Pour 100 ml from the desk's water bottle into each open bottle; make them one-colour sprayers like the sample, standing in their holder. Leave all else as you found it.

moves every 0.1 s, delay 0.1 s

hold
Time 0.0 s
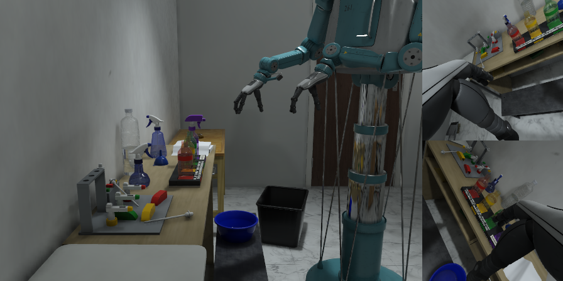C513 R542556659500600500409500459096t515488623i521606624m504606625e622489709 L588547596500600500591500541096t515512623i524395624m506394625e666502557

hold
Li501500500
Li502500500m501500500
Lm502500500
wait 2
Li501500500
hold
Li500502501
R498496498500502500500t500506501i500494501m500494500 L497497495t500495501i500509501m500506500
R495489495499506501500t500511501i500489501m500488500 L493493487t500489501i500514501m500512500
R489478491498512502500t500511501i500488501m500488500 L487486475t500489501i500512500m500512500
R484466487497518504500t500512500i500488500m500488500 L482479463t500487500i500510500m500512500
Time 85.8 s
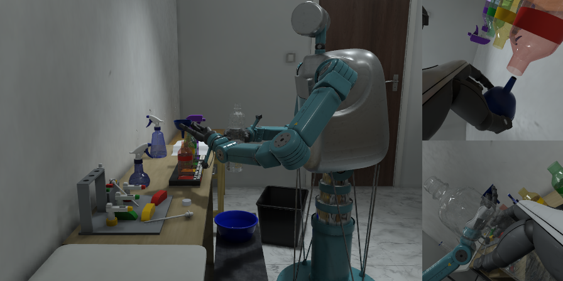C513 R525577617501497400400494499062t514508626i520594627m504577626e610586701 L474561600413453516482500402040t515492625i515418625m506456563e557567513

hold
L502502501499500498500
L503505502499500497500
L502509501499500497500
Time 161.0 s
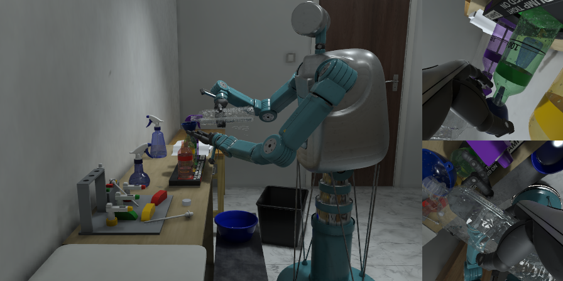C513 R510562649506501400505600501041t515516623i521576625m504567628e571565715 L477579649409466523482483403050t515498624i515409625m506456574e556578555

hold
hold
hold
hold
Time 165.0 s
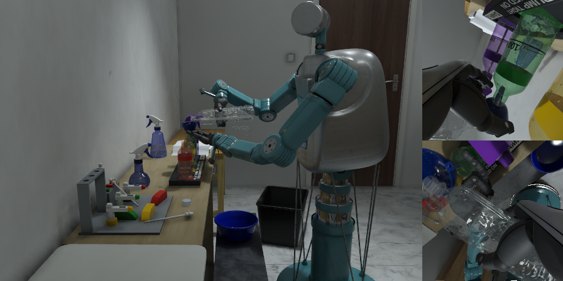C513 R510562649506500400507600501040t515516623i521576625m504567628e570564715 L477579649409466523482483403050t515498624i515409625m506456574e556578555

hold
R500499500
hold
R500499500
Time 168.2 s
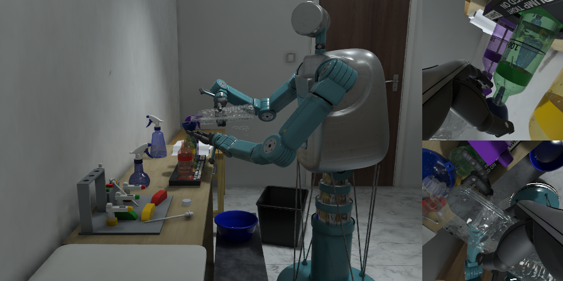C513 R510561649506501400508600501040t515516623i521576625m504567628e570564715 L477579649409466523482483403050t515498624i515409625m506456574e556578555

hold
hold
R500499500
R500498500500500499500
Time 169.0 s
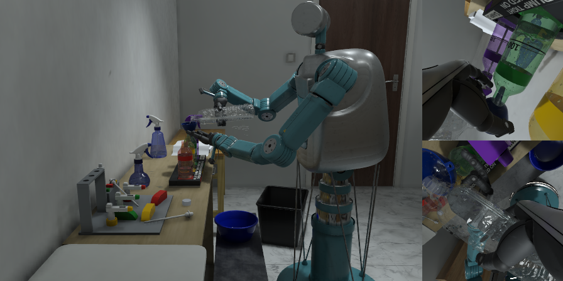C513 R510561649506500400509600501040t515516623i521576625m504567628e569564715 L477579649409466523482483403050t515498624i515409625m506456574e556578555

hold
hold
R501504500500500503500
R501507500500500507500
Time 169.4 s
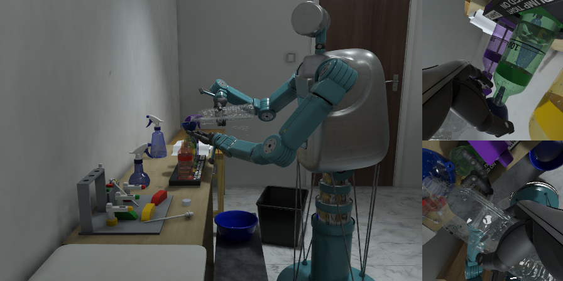C513 R510562649506500400508600501040t516516623i521576625m504567628e570564715 L477579649409466523482483403050t515498624i515409625m506456574e556578555

R501509500500500509500
R501508500500500508500
R500507500499500507500
R500505500499500507500
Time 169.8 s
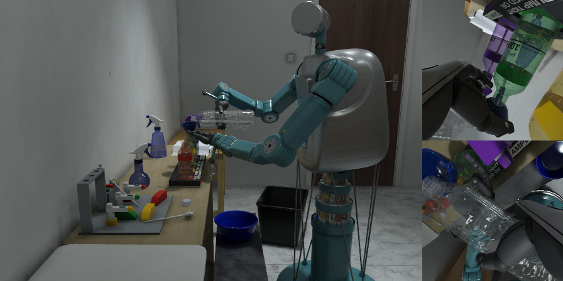C513 R510565649506500400496600499040t515516623i521576625m504567628e574567715 L477579649409466523482483403050t515498624i515409625m506456574e556578555

R500503500500500506500
R500502500500500505500
R500502500500500505500
R499502500500500505500
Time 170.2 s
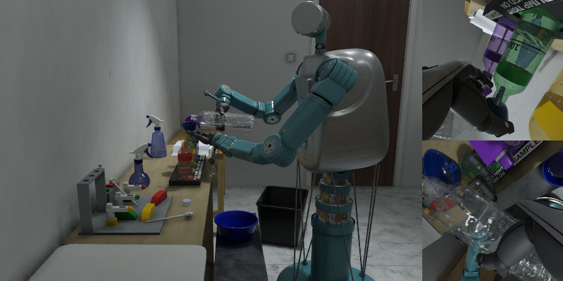C513 R510566649506499400487599498040t515516623i521576625m504567628e576568715 L477579649409466523482483403050t515498624i515409625m506456574e556578555

R499501500500500504500
R500501500500500504500
R500501500500500503500
R500502500500500502500
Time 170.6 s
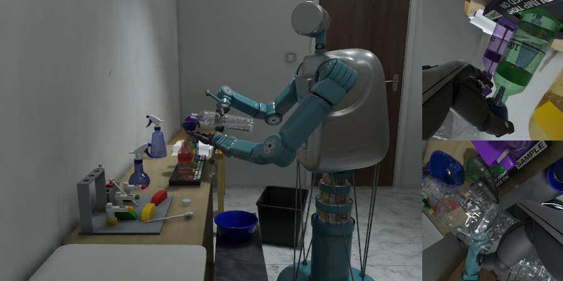C513 R510567649506499400481598498040t515516623i521576625m504567628e578569715 L477579649409466523482483403050t515498624i515409625m506456574e556578555

R499501500500500502500
hold
hold
R500500500
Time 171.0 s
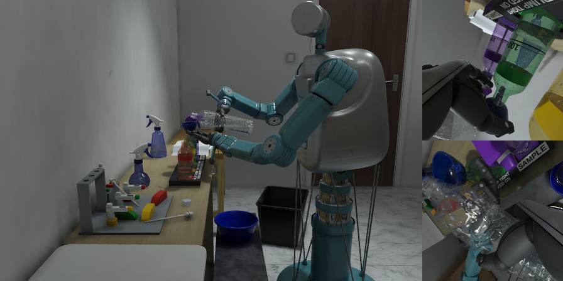C513 R509567649507499400478598497040t514516623i521576625m504567628e578569715 L477579649409466523482483403050t515498624i515409625m506456574e556578555

hold
hold
hold
hold
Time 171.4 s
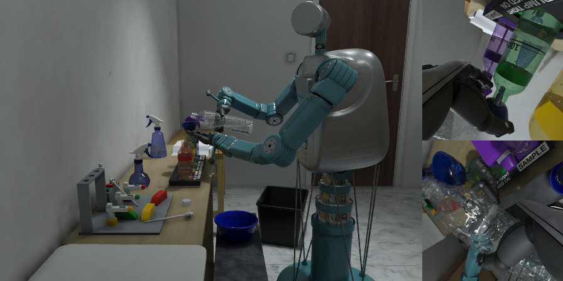C513 R509568649507499400478598497040t514516623i521576625m504567628e578569715 L477579649409466523482483403050t515498624i515409625m506456574e556578555

hold
hold
hold
hold
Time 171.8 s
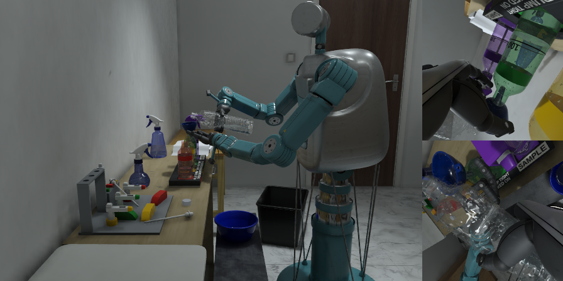C513 R509568649507499400478598497040t514516623i521576625m504567628e578569715 L477579649409466523482483403050t515498624i515409625m506456574e556578555

R500499500500500498500
R501498500500500497500
R501498500501500497500
R501498500501500496500
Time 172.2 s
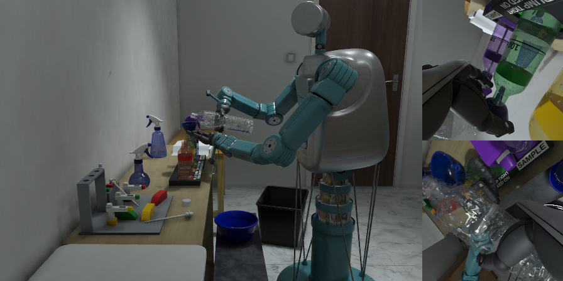C513 R510567649506499400481598497040t514516623i521576625m504567628e578569715 L477579649409466523482483403050t515498624i515409625m506456574e556578555

R501498500501500495500
R501498500501500494500
R501497500501500494500
R501497500501500494500
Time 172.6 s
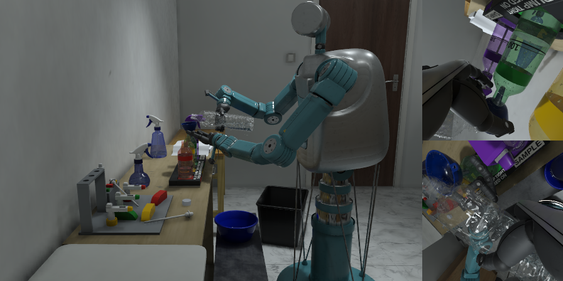C513 R510566649506499400488599499040t514516623i521576625m504567628e576568715 L477579649409466523482483403050t515498624i515409625m506456574e556578555

R500497500501500494500
R500497500501500494500
R500496500501500494500
R500495500501500494500
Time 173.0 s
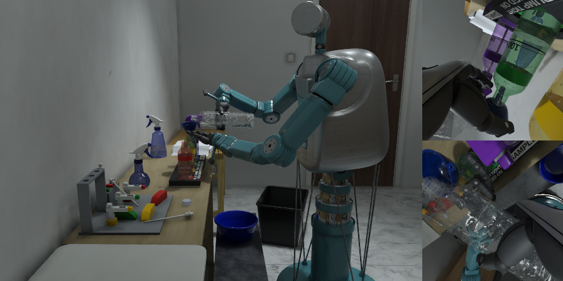C513 R510565649506500400496600500040t514516623i521576625m504567628e574566715 L477579649409466523482483403050t515498624i515409625m506456574e556578555

R500495500500500494500
R500495500500500495500
R500496500501500497500
R500497499501500498500
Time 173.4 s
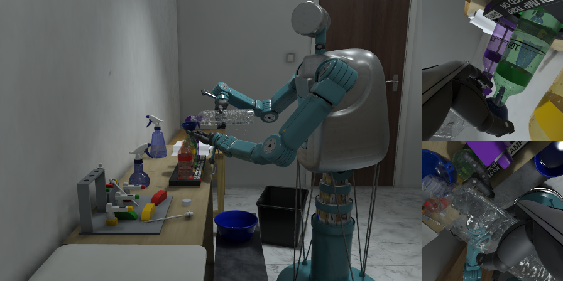C513 R510563649506500400502600500040t515516623i521576625m504567628e572565715 L477579649409466523482483403050t515498624i515409625m506456574e556578555

R500497500500500498500
R500498500
hold
hold
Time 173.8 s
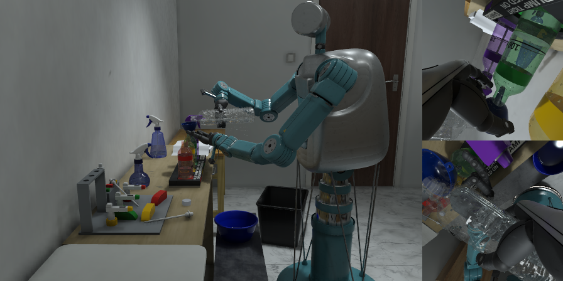C513 R510563649506500400504600500040t515516623i521576625m504567628e571565715 L477579649409466523482483403050t515498624i515409625m506456574e556578555

hold
R500499500
R500498500501500499500
R500497500501500498500
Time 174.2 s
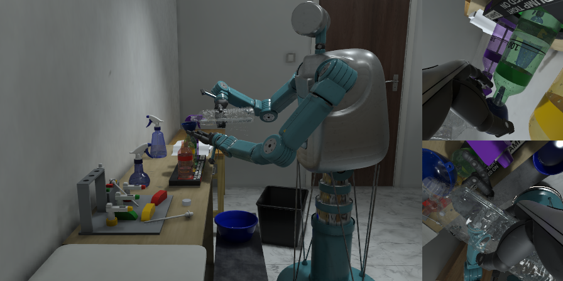C513 R510563649506500400504600500040t515516623i521576625m504567628e571565715 L477579649409466523482483403050t515498624i515409625m506456574e556578555

R500497500
R500498500500500498500
hold
hold
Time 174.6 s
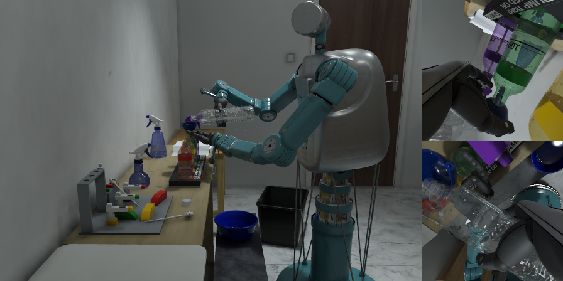C513 R510562649506500400507600501040t515516623i521576625m504567628e570564715 L477579649409466523482483403050t515498624i515409625m506456574e556578555

hold
hold
hold
hold
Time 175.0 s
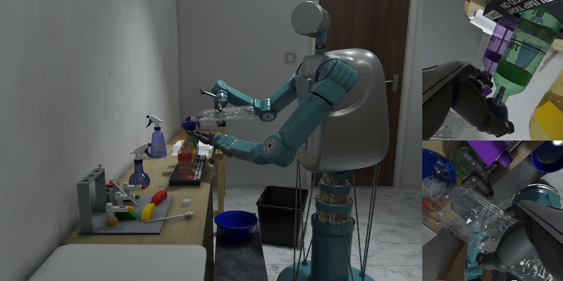C513 R510562649506500400507600501040t515516623i521576625m504567628e570564715 L477579649409466523482483403050t515498624i515409625m506456574e556578555

R500498500501500499500
hold
hold
hold
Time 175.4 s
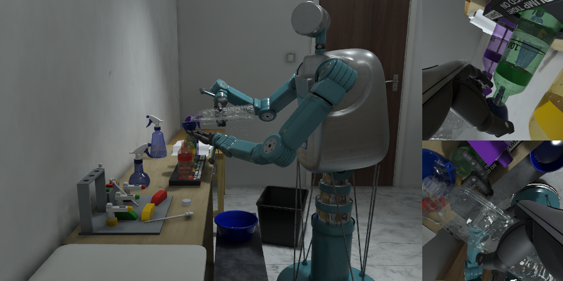C513 R510562649506501400508600501040t515516623i521576625m504567628e570564715 L477579649409466523482483403050t515498624i515409625m506456574e556578555

hold
hold
hold
hold
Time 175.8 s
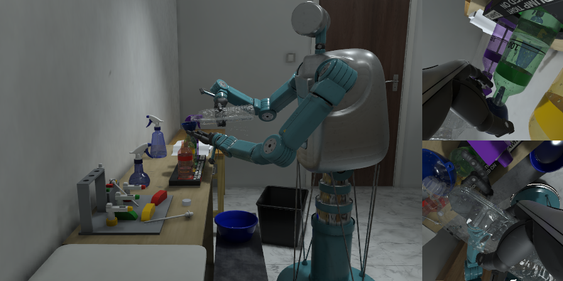C513 R510561649506501400507600501040t515516623i521576625m504567628e570564715 L477579649409466523482483403050t515498624i515409625m506456574e556578555

hold
hold
hold
hold
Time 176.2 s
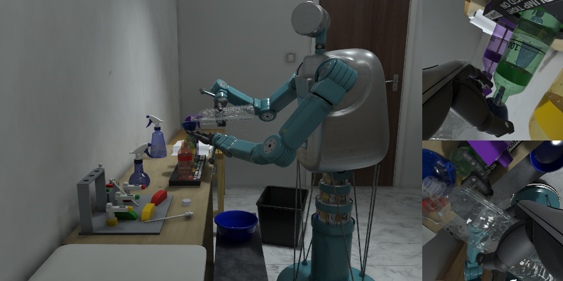C513 R510562649506501400507600501040t515516623i521576625m504567628e570564715 L477579649409466523482483403050t515498624i515409625m506456574e556578555

hold
hold
hold
hold
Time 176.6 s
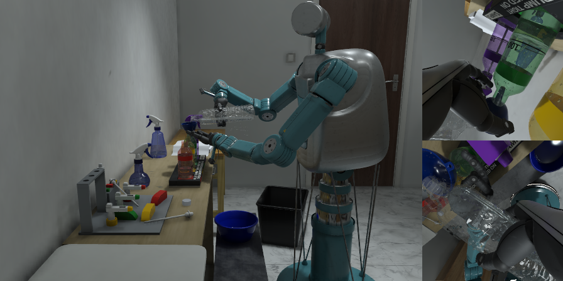C513 R510562649506501400507600501040t515516623i521576625m504567628e570564715 L477579649409466523482483403050t515498624i515409625m506456574e556578555

hold
R500499500
R500499500500500499500
hold
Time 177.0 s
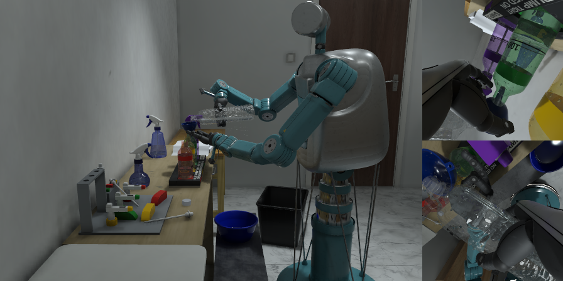C513 R510561649506501400508600501040t515516623i521576625m504567628e570564715 L477579649409466523482483403050t515498624i515409625m506456574e556578555

hold
hold
hold
R500499500
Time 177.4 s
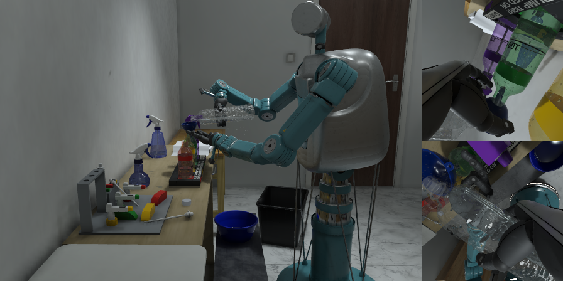C513 R510561649506501400508600501040t515516623i521576625m504567628e570564715 L477579649409466523482483403050t515498624i515409625m506456574e556578555

hold
hold
hold
hold
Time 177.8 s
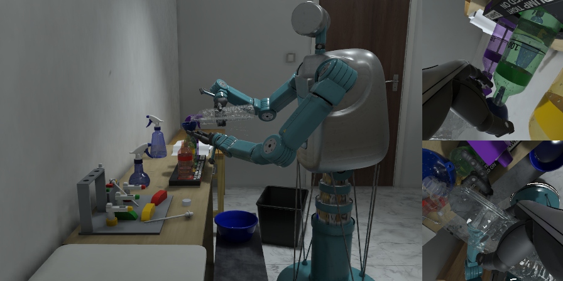C513 R510561649506501400508600501040t515516623i521576625m504567628e570564715 L477579649409466523482483403050t515498624i515409625m506456574e556578555

hold
hold
hold
hold
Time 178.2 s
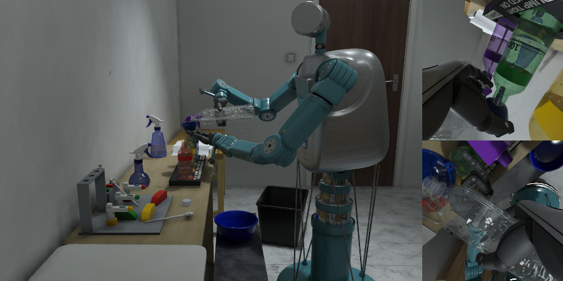C513 R510561649506501400508600501040t515516623i521576625m504567628e570564715 L477579649409466523482483403050t515498624i515409625m506456574e556578555

hold
hold
R501503500500500503500
R501506500500500506500
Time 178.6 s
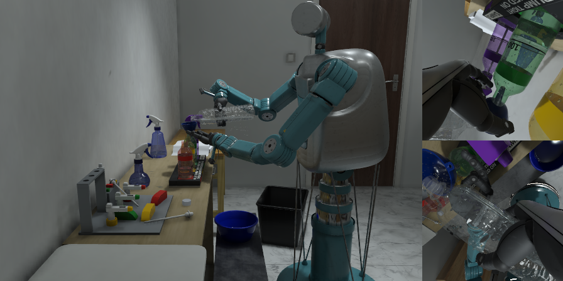C513 R510562649506500400507600501040t515516623i521576625m504567628e570564715 L477579649409466523482483403050t515498624i515409625m506456574e556578555

R501508500500500507500
R500508500499500507500e508509498
R500506500499500507500
R500505500500500507500
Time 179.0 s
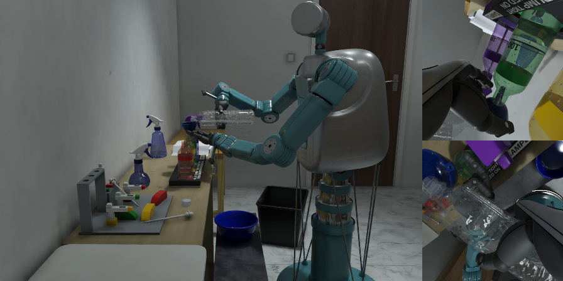C513 R510565649506499400496600499040t515516623i521576625m504567628e574567715 L477579649409466523482483403050t515498624i515409625m506456574e556578555

R500503500500500506500 L500499500
R500503500500500505500
R500502500500500505500
R500502500500500505500
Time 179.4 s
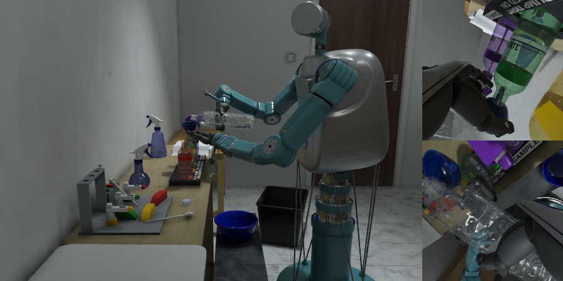C513 R510566649506499400488599499040t515516623i521576625m504567628e576569715 L477578649409466523482483403050t515498624i515409625m506456574e556578555

R499501500500500504500
R499501500500500504500
R500502499500500503500
R500502499499500502500
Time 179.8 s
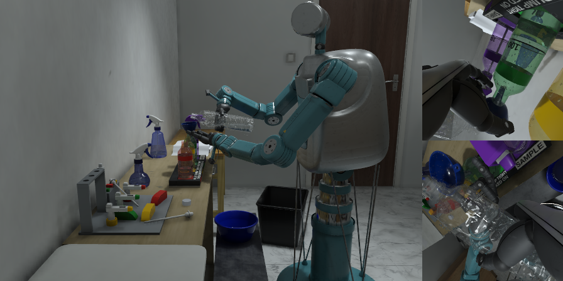C513 R510567649506499400481598498040t515516623i521576625m504567628e578570715 L477578649409466523482483403050t515498624i515409625m506456574e556578555

R499500500500500502500
R499500500500500501500
R500500500
hold
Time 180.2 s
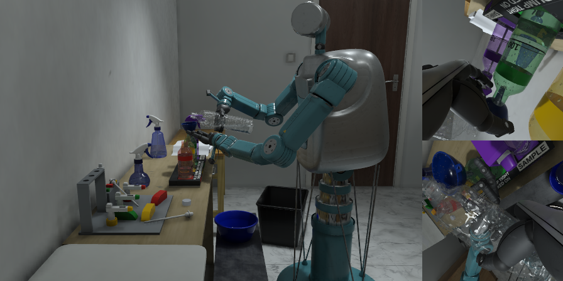C513 R509567649506498400479598497040t514516623i521576625m504567628e578570715 L477578649409466523482483403050t515498624i515409625m506456574e556578555

hold
hold
hold
hold
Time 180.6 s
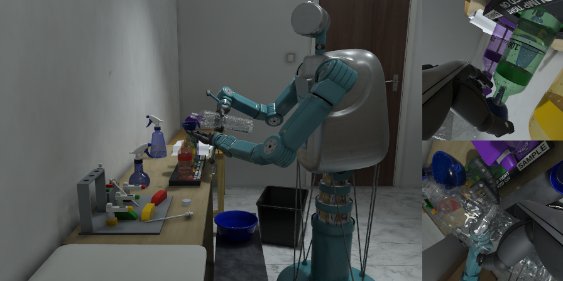C513 R509567649506498400479598497040t514516623i521576625m504567628e578570715 L477578649409466523482483403050t515498624i515409625m506456574e556578555

hold
hold
R500499501500500503500
R499498501500500506500
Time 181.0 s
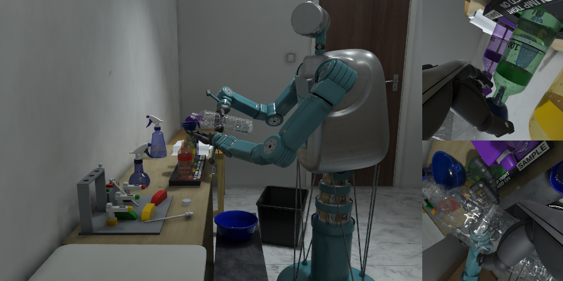C513 R509567649506498400477597497040t514516623i521576625m504567628e579570715 L477578649409466523482483403050t515498624i515409625m506456574e556578555

R499498501500500508500
R499498501500500509500
R501498504499500511500
R504498507499501513500 L501500500
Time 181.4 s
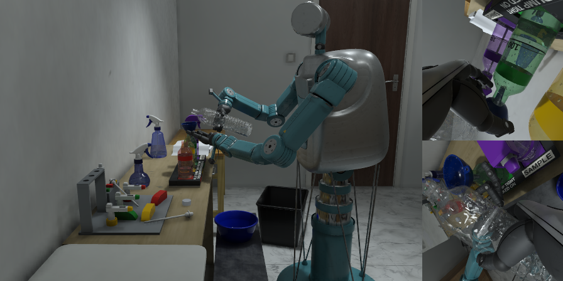C513 R509567650507498400464593495040t514516623i521576625m504567628e582572715 L477578649409466523482483403050t515498624i515409625m506456574e556578555

R508499510499501515500 L509502498
R511500512499500516500 L517503496
R515501516499500517500 L525505493
R518502519499500518500 L528506491500500499500
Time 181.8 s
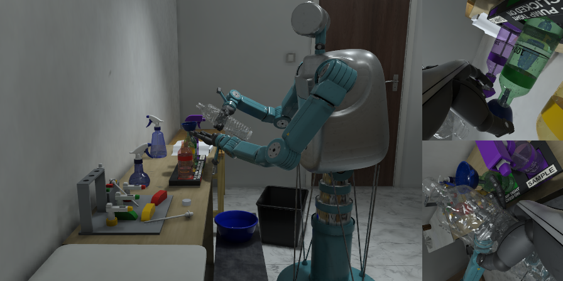C513 R513567655507497400443582494040t514516623i521575625m504567628e592574717 L483580648409466523482483403050t515498624i515409625m506456574e563582553

R521504520498501520500 L527509485500501497500
R522506518498500521500 L521511478501503496500e519508475
R522508515499500522500 L512513471502505494500e500498463
R522509514499500522500 L504514468503506492500
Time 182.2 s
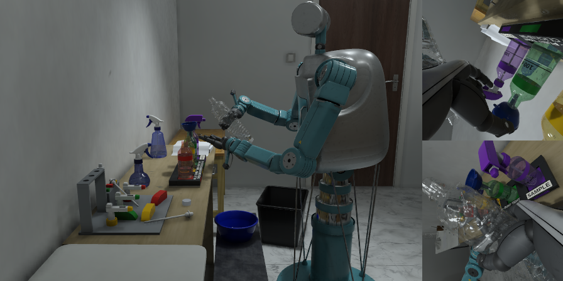C513 R522569663507496400420560492040t514516623i521575625m504567628e609578714 L492584640408472526477485404050t515498624i515409625m506456574e571586544

R522511511498500522500 L500515467503506491500
R521513508498500522500e525515471 L500515466503506491500
R519522506498499520500e517514471 L500515466503506491500
R516531505498497517500 L499515466503506491500
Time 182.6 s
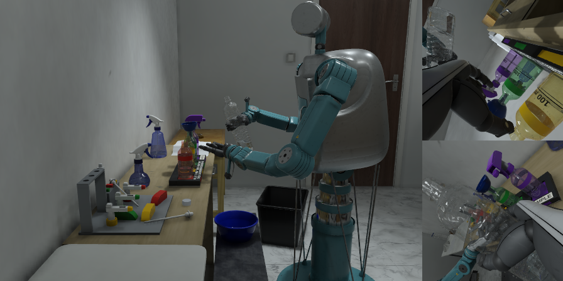C513 R531575667508494401406532490040t514516623i521575625m504567628e620584704 L493591626407482533467493406050t515498624i515409625m506456574e562578525

R514538506499495514500 L499512471503505492500
R512541506499495512500 L499509478502504494500
R511542506499495512500 L500505489
R510540505499495511500
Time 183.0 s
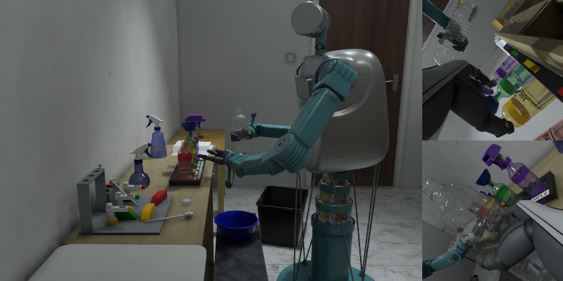C513 R536592670516492402402513483040t515516623i521575625m504567628e619587697 L493595617408489538462499408050t515498624i515409625m506456574e558570516

R508533505500495509500 L500501500
R506524503500497506500 L500500500500500500500
R503512502501498503500
R501504500501499501500
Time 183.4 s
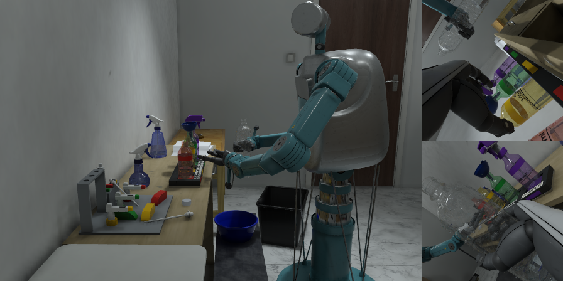C513 R539603672521493403402503479040t515516623i521575625m504567628e615588696 L493596617408489538461500408050t515498624i515409625m506456574e558570516

hold
hold
R500499500
hold
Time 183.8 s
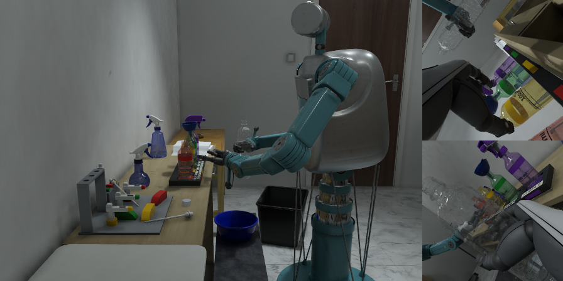C513 R539603672522493403402503478040t515516623i521575625m504566628e615588696 L493596617408489538462499408050t515498624i515409625m506456574e558570516

Lm500500501
R500499500500500501500 Lt500502500i501496500m500500508
Lt500507500i503491500m498491530
Lt500512499i505489499m498464546
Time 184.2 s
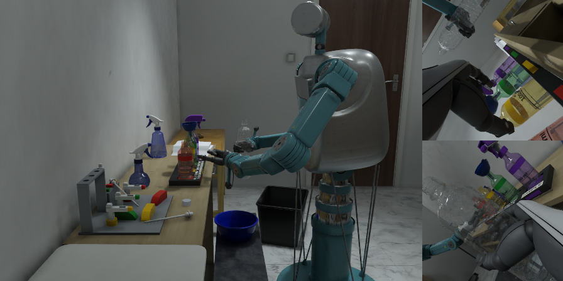C513 R539603672522493403402503478040t515516623i521575625m504566628e615588696 L493596617408489538462499408055t515501624i516405626m506456585e558570516

R500500500 Lt500512499i505490499m498440541
Lm500454522
Lm501472503
Lm500488499
